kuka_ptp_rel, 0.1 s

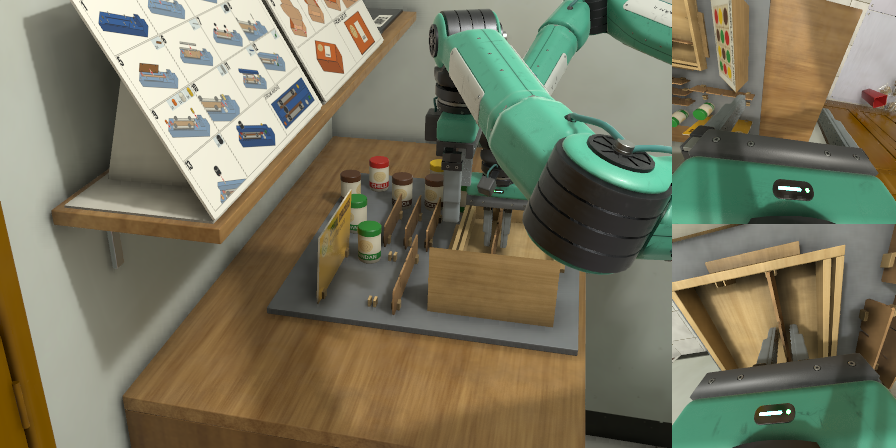R joints 106 40 -124 115 -89 64 -19, 509 -186 43, 0 0 -100, 100 0 0, 18. L joints 107 39 -88 105 -74 98 -112, 542 154 280, 0 0 -100, 0 100 0, 110. Torso joints 640. Base. Camera 425 1140 723, 25 -86 -44, -96 -27 -2

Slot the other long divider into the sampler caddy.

R: PTP_REL {A1 1.36, A2 0.69, A3 1.21, A4 0.24, A5 1.90, A6 1.30, A7 -0.92}
